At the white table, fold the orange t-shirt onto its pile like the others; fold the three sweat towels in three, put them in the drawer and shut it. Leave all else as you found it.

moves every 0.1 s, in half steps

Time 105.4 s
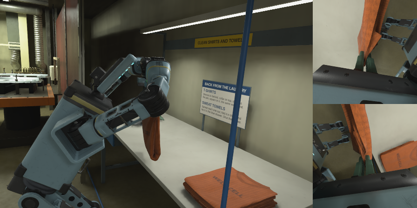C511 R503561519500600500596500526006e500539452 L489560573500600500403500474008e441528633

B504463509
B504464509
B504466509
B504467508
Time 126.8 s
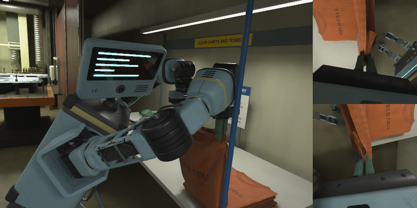C511 R558564422504600503588495547006e509543371 L532563471505600503403505475008e497524539

L500500500
hold
hold
hold
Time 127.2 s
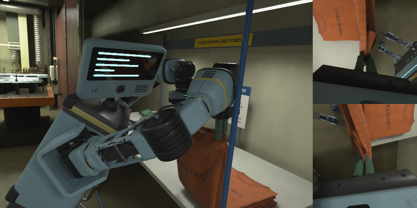C511 R558564422504600503588495547006e509543371 L532563471505600503403505475008e497524539

hold
hold
hold
hold
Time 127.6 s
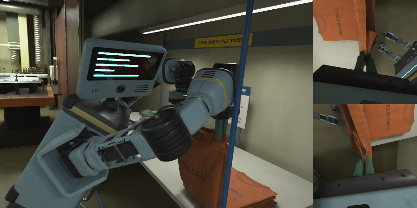C511 R558564422504600503588495547006e509543371 L532563471505600503403505475008e497524539

hold
hold
hold
hold
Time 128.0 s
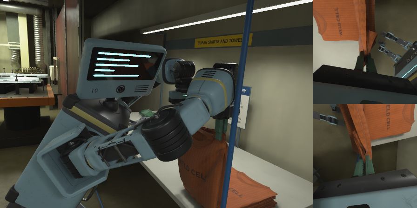C511 R558564422504600503588495547006e509543371 L532563471505600503403505475008e497524539

hold
hold
R502512501 L505508504
R504524501 L509518507
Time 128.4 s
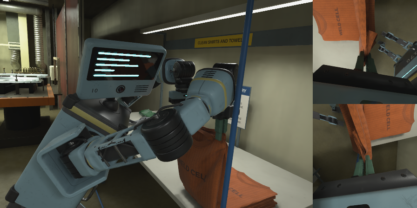C511 R558564422504600503588495547006e509543370 L532563471505600503403505475008e497524539

R509530502 L517522511
R512528504 L520518513
R517524511500498497500 L525514517501500498500
R523520516 L529514518
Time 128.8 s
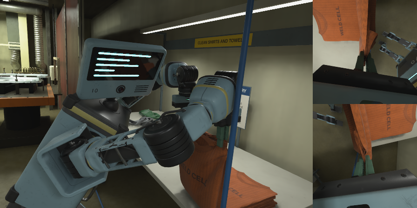C511 R561571423505600503588495548006e511546370 L536567474505600503403506475008e499526541

R532516520501500498500 L531516519
R537516521502500497500 L532518520501500498500
R537520521 L534520519
R535522520 L532522517
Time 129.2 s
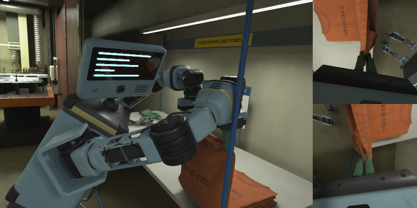C511 R568574428506600504588493548006e514548375 L543571478506600503403507475008e501529542

R500500500 L498498499
hold
hold
hold
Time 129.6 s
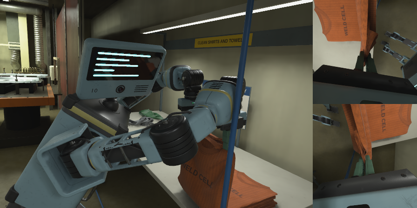C511 R568574427506600504588493548006e514548375 L543571477506600504403507475008e501529542

hold
hold
R498498499
hold
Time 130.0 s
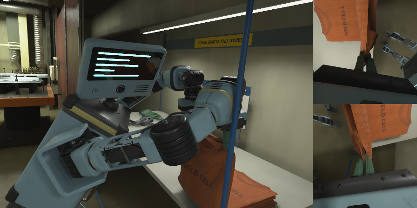C511 R568574427506600504588493548006e514548375 L543571477506600504403507475008e501529542

hold
hold
hold
hold
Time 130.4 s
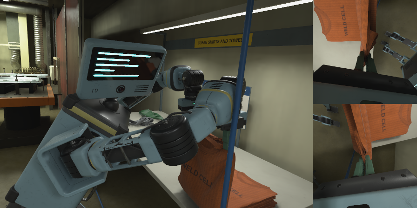C511 R568574427506600504588493548006e514548375 L543571477506600504403507475008e501529542

hold
hold
hold
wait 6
Re493486499
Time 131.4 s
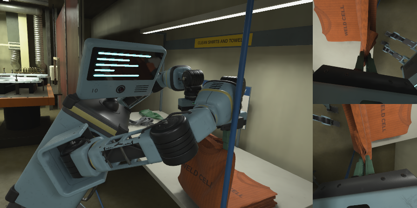C511 R568574427506600504588493548006e514548375 L543571477506600504403507475008e501529542

Re484468501
Re479460501
Re479460504
Re481462505
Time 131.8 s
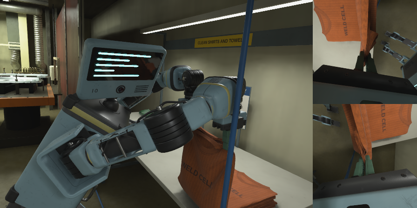C511 R568574428506600504588493548006e510540375 L543571477506600504403507475008e501529542

Re481464508
Re480464510
Re480464512
Re481464515
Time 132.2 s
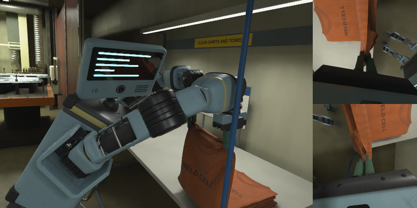C511 R568574427506600504588493548006e506532377 L543571477506600504403507475008e501529542

Re481466518
R501500498
hold
hold
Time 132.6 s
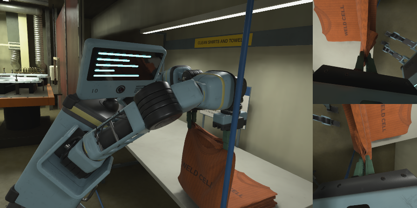C511 R568574427506600504588492548006e503528379 L543571477506600504403507475008e501529542

R500500500
hold
hold
R502502501496500499500
R503504502491500495500 L502502501
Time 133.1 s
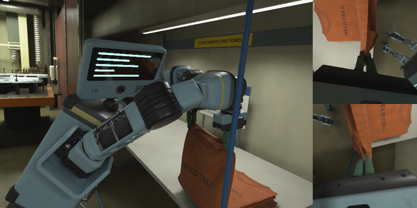C511 R568574427507600503588493548006e504528380 L543571477506600504403507475008e501529542

R508506506489500494500e506500512 L503504502
R511508509488498493500e510504513 L506506505
R514512508488498493500e513506515 L508508506
R517514511488500493500e515508519 L511510509
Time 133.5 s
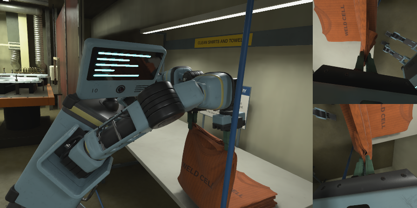C511 R570576429511599494587493549006e505529383 L544572478506600504403507475008e502530542

R521518512492500494500e522518517 L515514509
R525520514495500496500e526526512 L520516513
R529524515498500496500e530532513 L526520515501500498500
R531524519e529534515 L532524517
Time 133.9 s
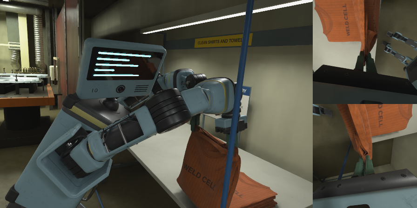C511 R575580432514598490587492549006e511534386 L549576481506600504403507475008e503532544

R529526518e528534516 L532528520
R526522515 L529522518500500497500
R515514509501498498500 L517514511
hold
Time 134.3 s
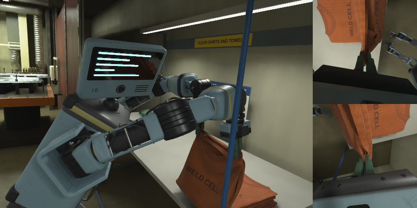C511 R581585435515598490587492549006e515539389 L555581484507600504403508475008e505535545

hold
hold
hold
hold
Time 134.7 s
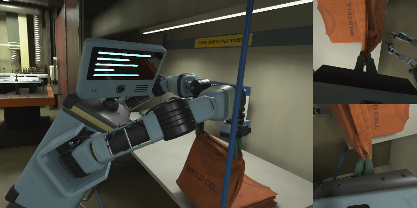C511 R580585435515598490587491549006e515539389 L555581484508600504403508476008e505535545

L500500503
hold
L500500503
hold
hold
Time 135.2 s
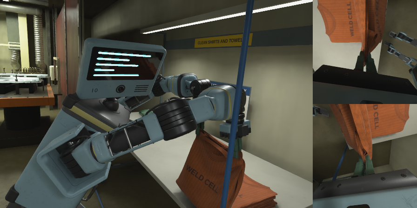C511 R580585435515598490587491549006e515539389 L555581485508600504403508476008e505535545

hold
R509508505 L508508506
R518516509 L517516511
R523524513 L525524514
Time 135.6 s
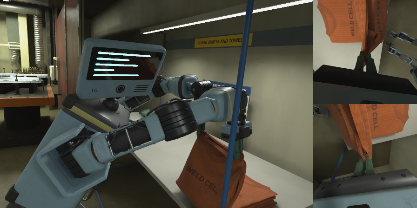C511 R583587436515598490587491549006e516540391 L557583486508600504403508476008e506536546

R525528514 L526526515
R526530515 L526528515
R526532515 L528530516
R528532516 L529534518
